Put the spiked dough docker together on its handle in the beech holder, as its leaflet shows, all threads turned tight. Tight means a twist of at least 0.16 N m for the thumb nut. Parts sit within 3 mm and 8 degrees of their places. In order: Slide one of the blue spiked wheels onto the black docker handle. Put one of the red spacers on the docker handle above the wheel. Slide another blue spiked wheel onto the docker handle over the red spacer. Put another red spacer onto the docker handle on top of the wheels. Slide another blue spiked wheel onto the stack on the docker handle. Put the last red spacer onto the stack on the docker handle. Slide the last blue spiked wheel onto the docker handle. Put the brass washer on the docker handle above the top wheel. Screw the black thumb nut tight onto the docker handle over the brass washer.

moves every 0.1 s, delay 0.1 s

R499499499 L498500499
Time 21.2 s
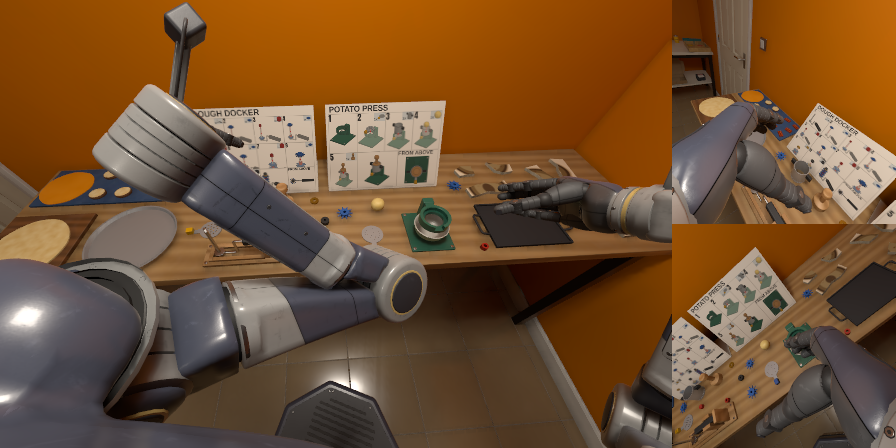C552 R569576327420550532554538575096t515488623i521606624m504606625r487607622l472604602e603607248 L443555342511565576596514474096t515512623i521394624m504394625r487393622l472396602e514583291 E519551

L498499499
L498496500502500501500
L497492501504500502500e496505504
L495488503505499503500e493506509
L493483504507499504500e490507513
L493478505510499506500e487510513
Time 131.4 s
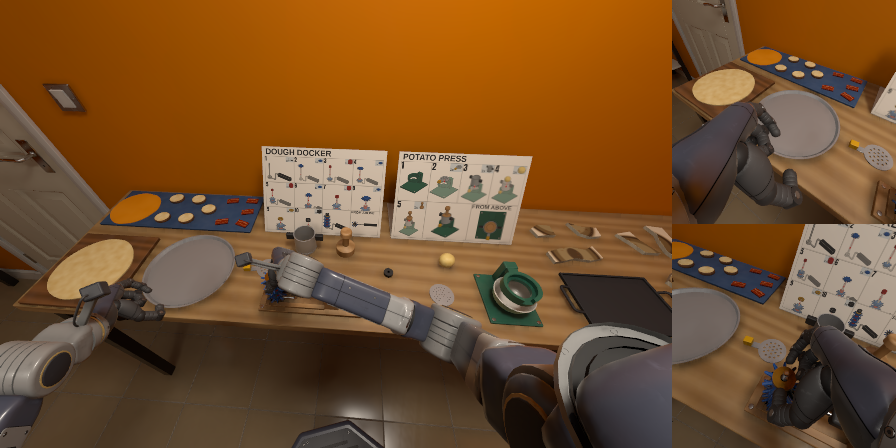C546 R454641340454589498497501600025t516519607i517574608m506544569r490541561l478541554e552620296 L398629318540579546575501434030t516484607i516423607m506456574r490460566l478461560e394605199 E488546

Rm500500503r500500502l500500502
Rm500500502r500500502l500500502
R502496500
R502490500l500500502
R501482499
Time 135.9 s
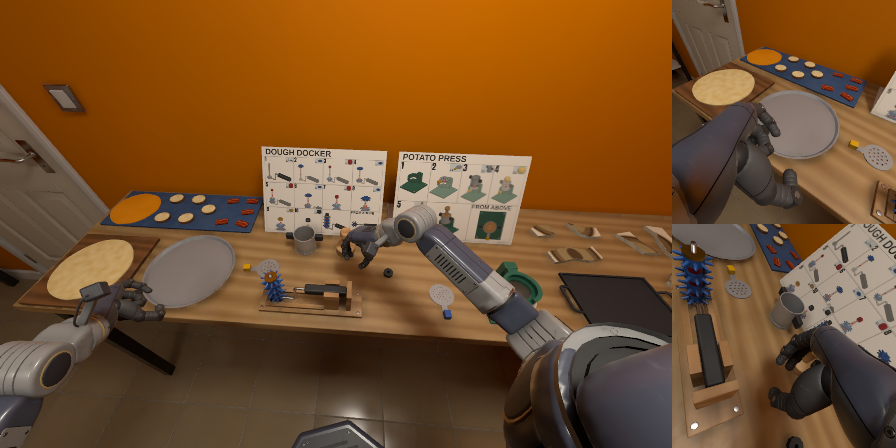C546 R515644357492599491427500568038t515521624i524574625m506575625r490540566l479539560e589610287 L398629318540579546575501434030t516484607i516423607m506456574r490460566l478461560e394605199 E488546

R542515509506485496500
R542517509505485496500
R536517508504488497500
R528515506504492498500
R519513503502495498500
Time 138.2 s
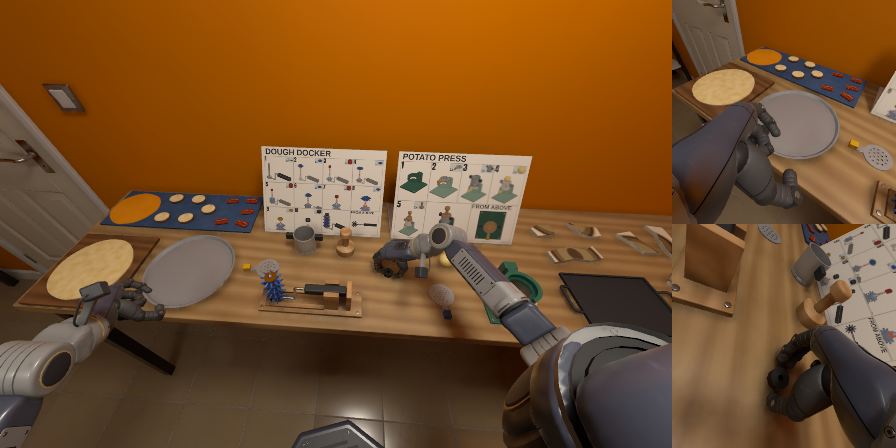C546 R539668363500600500412500548042t515519624i524576626m506576625r490540566l479539560e591612281 L398629318540579546575501434030t516484607i516423607m506456574r490460566l478461560e394605199 E488546

hold
hold
Rt500506500i500491500m500492500
Ri500489500m500489500
Rt500506500i500494500m500493500
Rt500504500i500496500m500495500
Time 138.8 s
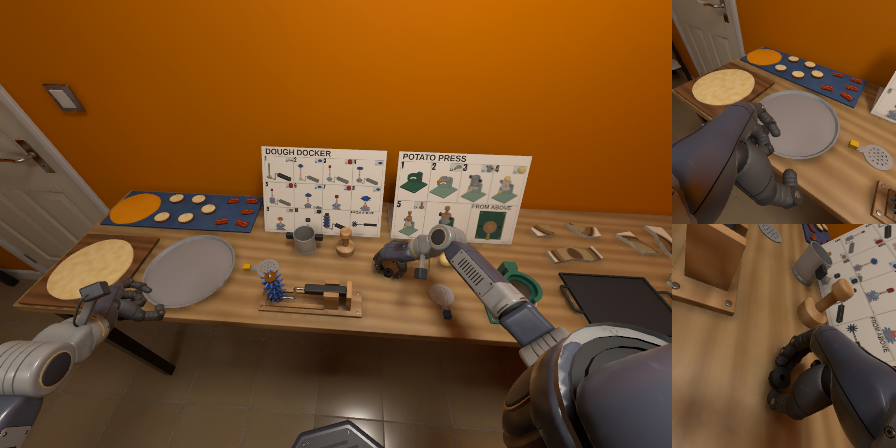C546 R539668363500600500412500548029t515523624i524567626m506567625r490540566l479539560e591613281 L398629318540579546575501434030t516484607i516423607m506456574r490460566l478461560e394605199 E488546

Rt500504500
Rt500504500
Rt501515496i499492497m500494497r500500498l500500499
Rt503528490i498485495m500487494r500500497l501500497
R500496499t503528489i498485495m500486494r500500497
R500490499t503525491r500500497l501501497
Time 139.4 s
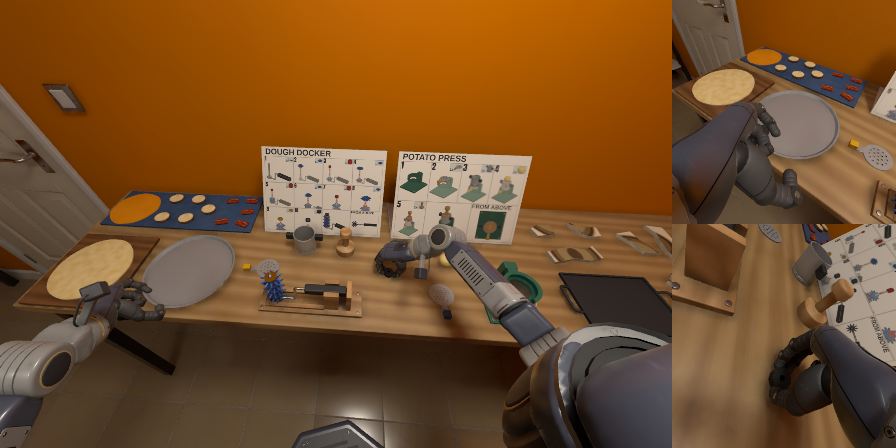C546 R539668363500600500412500548021t515529624i524564625m506565625r490540564l479539558e591613281 L398629318540579546575501434030t516484607i516423607m506456574r490460566l478461560e394605199 E488546

R498481499500499500500t502521493i497487496m499488496r500500497l501500497
R495471498500497500500t502518495i498489497m499490497r500500497l500500498
R489463497500493500500t501515496i498491498m500492498r500500497l500500498
R481460495500488500500t501511497i499493498m500494498r500500497l500500498e506482520
R475463494500485500500t501508498i499495498m500496498l500501498e503480524
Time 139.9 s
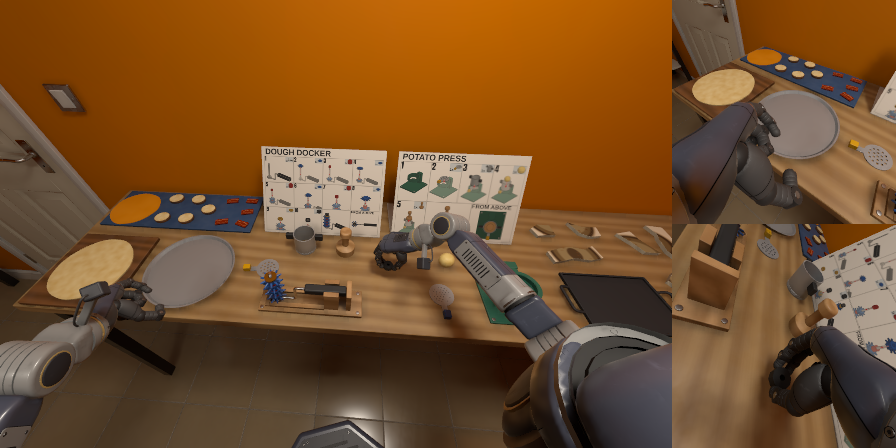C546 R533651362500600501408500538022t515528624i524564626m506564625r490540559l479540554e594607286 L398629318540579546575501434030t516484607i516423607m506456574r490460566l478461560e393605199 E488546

R472469493500483500500t501506499i499496499m500497499r500501498l500501498
R471475493500482500500t500505499m500498499
R470480493500483500500t500508498m500497499r499502500l500501500
R470483493500483500500r499502500l500501500
R470485493500483500500t501507498
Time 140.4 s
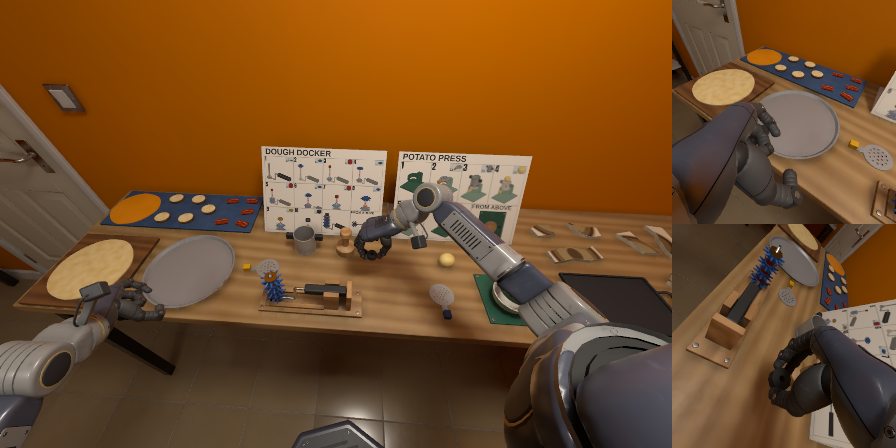C546 R519638358500600501400500509023t515527624i524564626m506564625r490541558l478541552e589599300 L398629318540579546575501434030t516484607i516423607m506456574r490460566l478461560e394605199 E488546

R470488493500483501500t501508499i499495499r500501499e483487524
R470490493499483501500t501509498i499494499m500496499l500500499
R471491493500483500500t501512497i499493498m500494498r500501499
R471492493500483500500t501511497i499494498m500495498r500501499
R470493493500483500500t501508498i499495498m500497498
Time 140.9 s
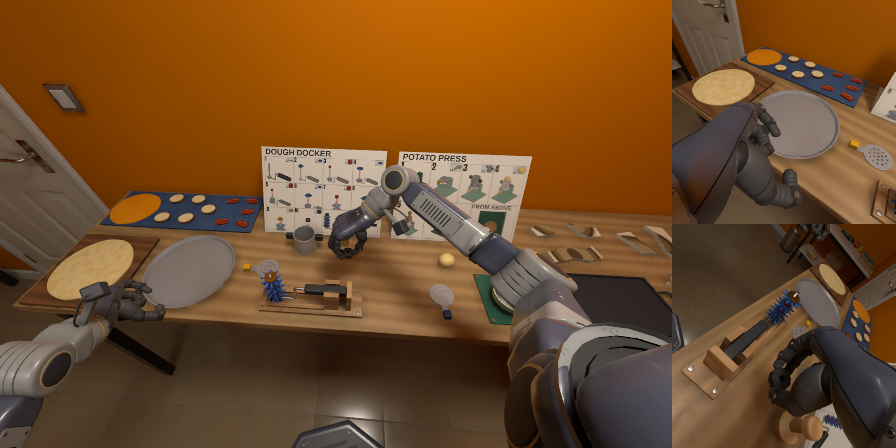C546 R500632355500600500404500473022t515527624i524564626m506564625r490543557l478541551e578593312 L398629318540579546575501434030t516484607i516423607m506456574r490460566l478461560e394605199 E488546

R470494493500483500500t501505499i499497499m501498499
R470495493500484500500r500499501l501500501
R469495493500484501500t501510498i499494499m500496499e470487516
R469495492500483501500t501513497i499493498m500494498
R469495492501483500500r500501499l500500499
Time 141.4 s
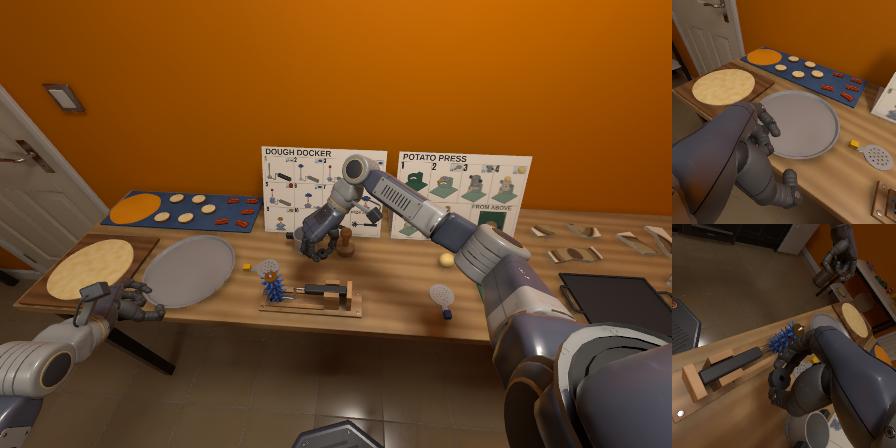C546 R485630351500600500416500446022t515527624i524564626m506564625r490542557l479541552e561587321 L398629318540579546575501434030t516484607i516423607m506456574r490460566l478461560e394605199 E488546

R467495492501483500500t501511497m500495498
R465496492500483500500t501510498i498495499m500496499
R463496491500483500500t501509498
R461497490500483500500
R463499490501485500500t501508498
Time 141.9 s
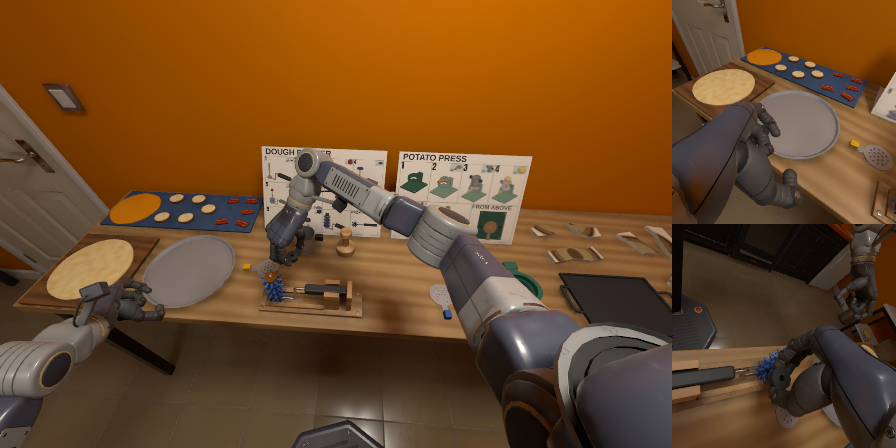C546 R465628347500600500438500421023t515527624i524564626m506564625r490543556l478541551e535580324 L398629318540579546575501434030t516484607i516423607m506456574r490460566l478461560e394605199 E488546

R468501490501488500500t501507499i499495499m500497499
R476503491501492500500t500506499i500496499r500499501l500500501
R487506493500496500500t500505499m500498499
R495507496t500505499i500497499r500499502l501499502
Rt500504499i499498499m500499500r500499502l501499503
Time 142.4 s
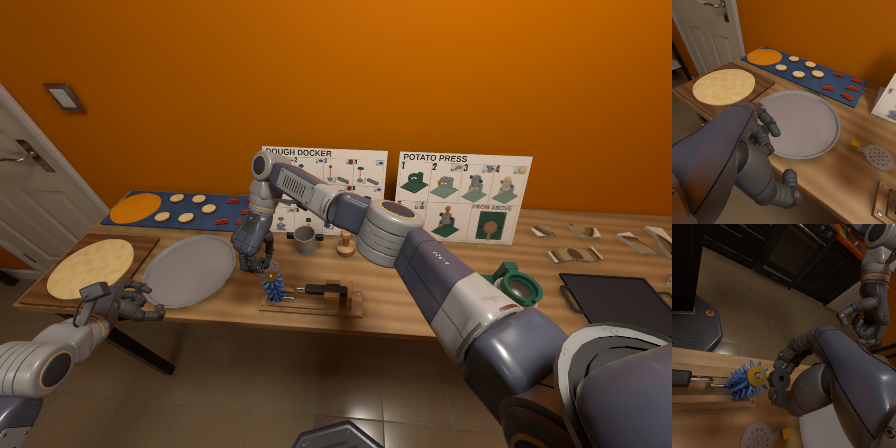C546 R451630343501600500452500412023t515526625i524564626m506564625r490542557l478541552e518576320 L398629318540579546575501434030t516484607i516423607m506456574r490460566l478461560e394605199 E488546

Rt500503499r500499503
Rt501504499l500500502
Rt501508499i499496499m500497499
Rt501512497i499494498m500495498r500501499l500500499
R502499498t501515496i499492498m500493497r500501497l500501498
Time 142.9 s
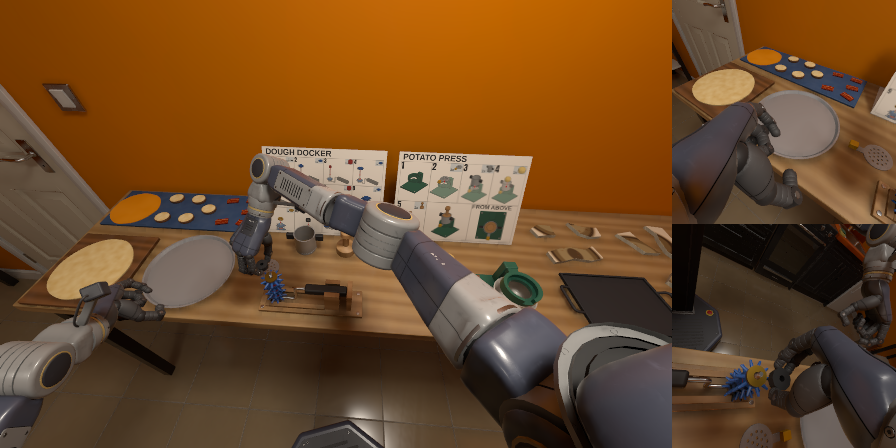C546 R450631343500600500452500412023t515527624i524564626m506565626r490541561l478540555e518576320 L398629318540579546575501434030t516484607i516423607m506456574r490460566l478461560e394605199 E488546

Rt501512497i499493498m500494498
R503499499t501511497r499501497l500501498
Rt501510497m500495498l500501498
Rt501509498i499494498
hold
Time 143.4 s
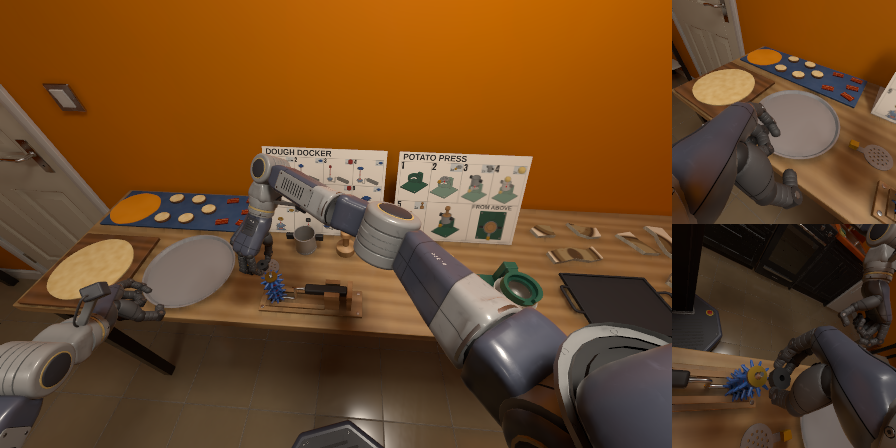C546 R451630343500600500452500412022t515527624i524564625m506564625r490543557l478542552e519577320 L398629318540579546575501434030t516484607i516423607m506456574r490460566l478461560e394605199 E488546

R502499498t501514497i499493498m500494498
R506500496t502515496e508500503
R510500493i498493498
R511501493t501513497
R509502494t501512497i498493498
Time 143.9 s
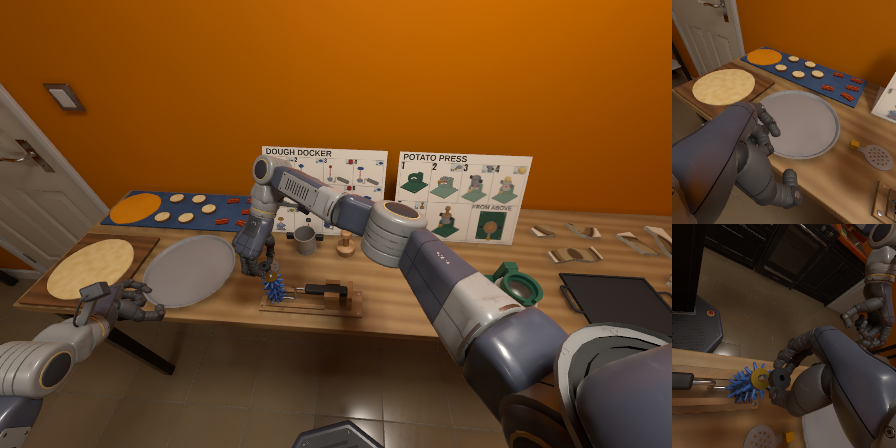C546 R453631341500600500452500412022t515527624i524564625m506564625r489543556l478542551e525578322 L398629318540579546575501434030t516484607i516423607m506456574r490460566l478461560e394605199 E488546

R506502496t501511497i499494498m500495498
R503502498t501510497
R502503499t501510498i499494499
R501504498t501512497
R501504499t501517496i498491498m500493498
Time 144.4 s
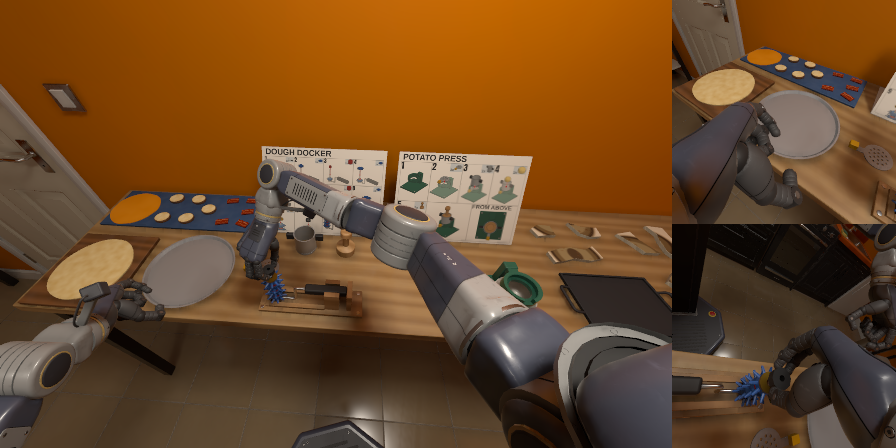C546 R455633340500600500452500412022t515527624i524564626m506564625r489543556l478542551e526580322 L398629318540579546575501434030t516484607i516423607m506456574r490460566l478461560e394605199 E488546

R502504499t501516496i499492498
R502504499t501513497i499493498m500494498
R501503499t501510498i499494498m500495498
Rt501507498i499495498m500497498
Rt501506499i499497499m500498499l501499500
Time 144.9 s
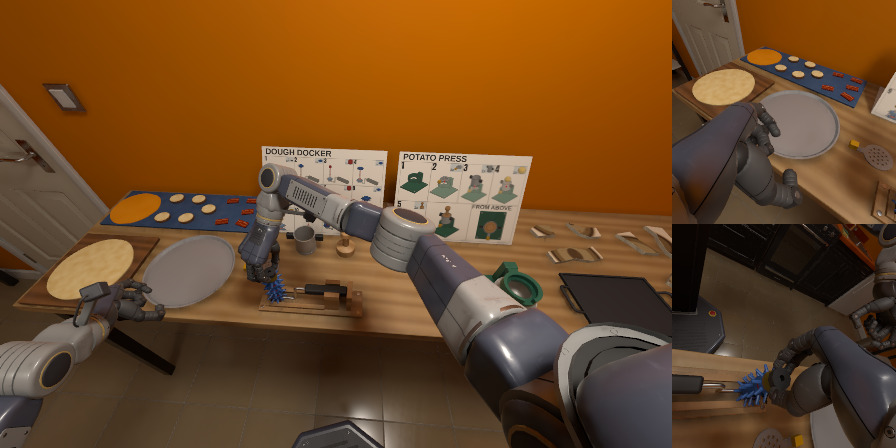C546 R455635340500600500452500412023t515526624i524564626m506564625r490542557l478541552e526581322 L398629318540579546575501434030t516484607i516423607m506456574r490460566l478461560e394605199 E488546

Rt501505499i499498500m500499500r500499501l501499501
Rt501509498i499496499m500497499r500499502
R501500499500502500500t501514496i499493498m500495498r500500501
R501500499500516501500r500501499
R502500499500532501500l500500499
R503500499500543500500t502515496m500494498e549520500
R502500499500549500500t503516496i498493498l500501499
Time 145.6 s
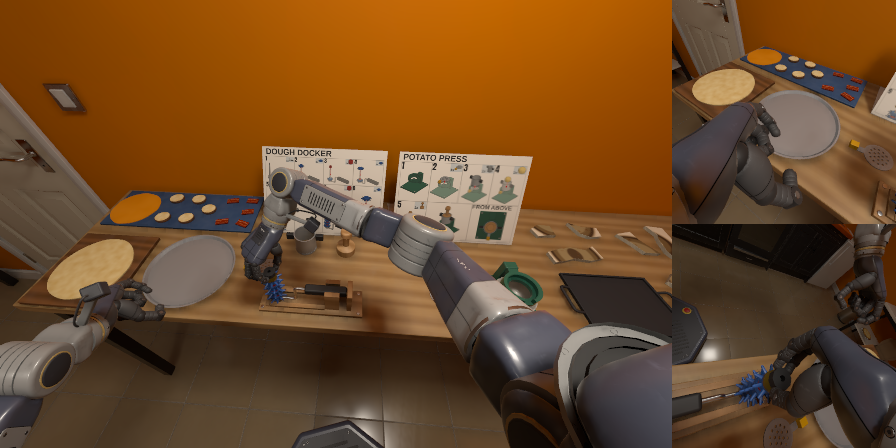C546 R455635340500600500415500448022t514527624i524563625m507564625r490543557l478541551e541587322 L398629318540579546575501434030t516484607i516423607m506456574r490460566l478461560e394605199 E488546

R502500499500549500500t504516496i498492498m499493498
R501500498500547501500
R501501498500545501500t504515496
R501501499500543500500t503513497i498493498m500494498
R501501499500543499500t503512497
